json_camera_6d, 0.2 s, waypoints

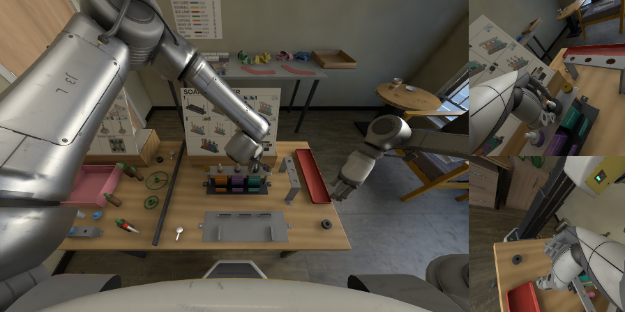R 381 122 560, 0 63 77, -73 53 -44, 55, tips 13 15 134, 25 86 135, 7 86 135, -11 43 71. L 80 40 658, -2 63 77, -47 68 -57, 20, tips 15 -31 134, 25 -79 137, 5 -55 129, -11 -46 60. Base. Head 0 50. Camera 685, 0 -64 -77
{"right": {"position": [0.381, 0.122, 0.560], "rotation": [0.687, 0.563, -0.459, -0.727, 0.531, -0.436], "gripper": 0.055, "thumb": [0.013, 0.015, 0.134], "index": [0.025, 0.086, 0.135], "middle": [0.007, 0.086, 0.135], "ring": [-0.011, 0.043, 0.071]}, "left": {"position": [0.080, 0.040, 0.658], "rotation": [0.881, 0.374, -0.289, -0.472, 0.676, -0.566], "gripper": 0.020, "thumb": [0.015, -0.031, 0.134], "index": [0.025, -0.079, 0.137], "middle": [0.005, -0.055, 0.129], "ring": [-0.011, -0.046, 0.060]}, "base": [0.000, 0.000, 0.000], "head": [0.001, 0.874]}

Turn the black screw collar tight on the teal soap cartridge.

{"right": {"position": [0.382, 0.178, 0.571], "rotation": [0.874, 0.373, -0.311, -0.486, 0.674, -0.557], "gripper": 0.055, "thumb": [0.013, 0.015, 0.134], "index": [0.025, 0.086, 0.135], "middle": [0.007, 0.087, 0.135], "ring": [-0.011, 0.044, 0.071]}, "left": {"position": [0.072, 0.026, 0.635], "rotation": [0.936, 0.274, -0.219, -0.351, 0.721, -0.598], "gripper": 0.046, "thumb": [0.014, -0.020, 0.134], "index": [0.026, -0.085, 0.136], "middle": [0.007, -0.085, 0.135], "ring": [-0.011, -0.045, 0.066]}, "base": [0.000, 0.000, -0.001], "head": [0.002, 0.873]}
